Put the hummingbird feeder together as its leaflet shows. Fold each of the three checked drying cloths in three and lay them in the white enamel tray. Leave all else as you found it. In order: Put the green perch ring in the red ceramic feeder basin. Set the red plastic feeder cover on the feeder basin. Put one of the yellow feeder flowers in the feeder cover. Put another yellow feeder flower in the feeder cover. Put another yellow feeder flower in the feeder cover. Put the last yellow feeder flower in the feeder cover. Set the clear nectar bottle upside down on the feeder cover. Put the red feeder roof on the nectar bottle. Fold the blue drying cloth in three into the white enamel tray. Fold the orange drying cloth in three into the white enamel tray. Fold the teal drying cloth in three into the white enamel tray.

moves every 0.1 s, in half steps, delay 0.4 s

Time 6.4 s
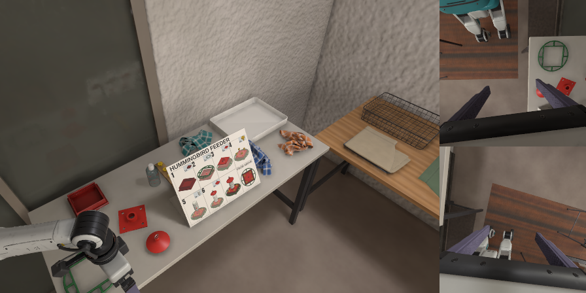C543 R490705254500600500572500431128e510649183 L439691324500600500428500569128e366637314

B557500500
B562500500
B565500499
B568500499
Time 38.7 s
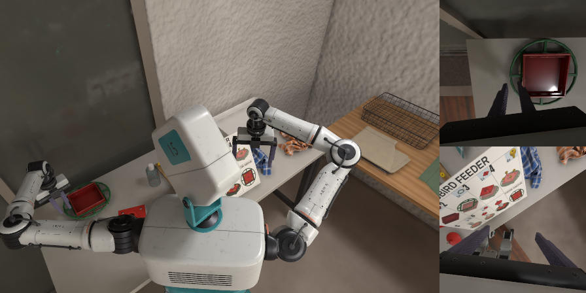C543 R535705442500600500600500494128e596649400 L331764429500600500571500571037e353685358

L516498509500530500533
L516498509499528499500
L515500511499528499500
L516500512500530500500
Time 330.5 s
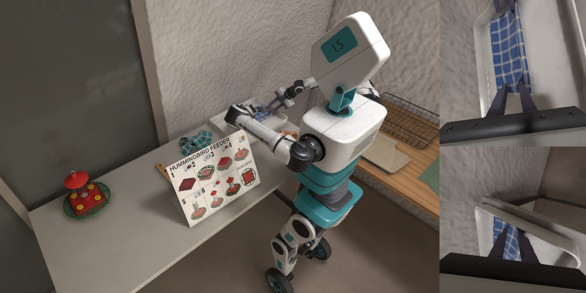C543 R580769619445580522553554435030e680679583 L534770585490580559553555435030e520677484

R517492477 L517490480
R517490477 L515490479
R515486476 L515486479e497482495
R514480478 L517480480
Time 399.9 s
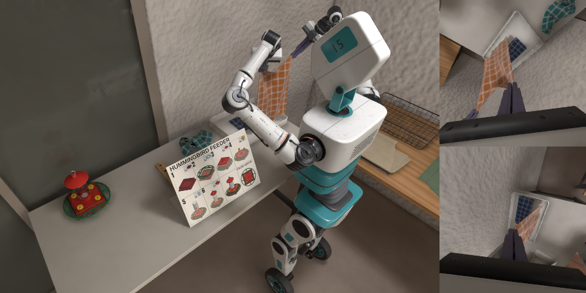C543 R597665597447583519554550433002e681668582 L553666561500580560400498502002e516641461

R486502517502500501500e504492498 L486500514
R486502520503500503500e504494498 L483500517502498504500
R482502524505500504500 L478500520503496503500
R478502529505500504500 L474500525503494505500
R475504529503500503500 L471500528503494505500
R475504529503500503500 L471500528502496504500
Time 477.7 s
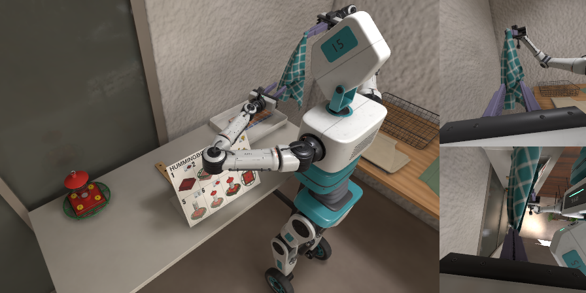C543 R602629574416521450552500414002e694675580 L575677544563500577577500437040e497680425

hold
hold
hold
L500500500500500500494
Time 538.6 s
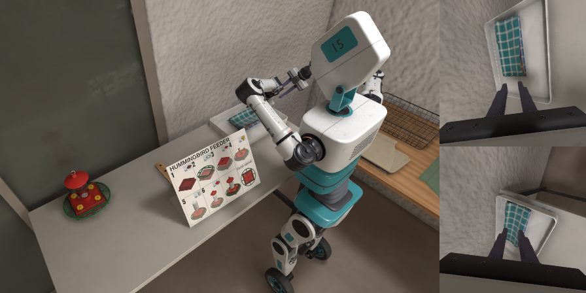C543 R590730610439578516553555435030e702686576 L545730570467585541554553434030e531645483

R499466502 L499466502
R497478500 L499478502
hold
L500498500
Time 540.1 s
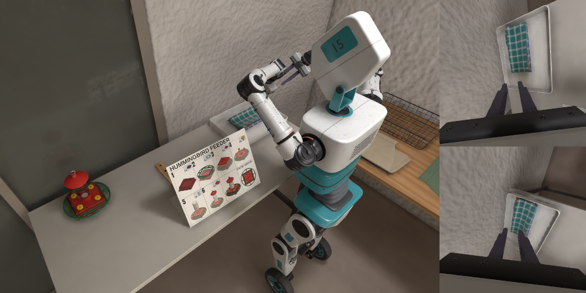C543 R590710609439578516553555435030e699681578 L545710570467585541554553434030e531638478

done
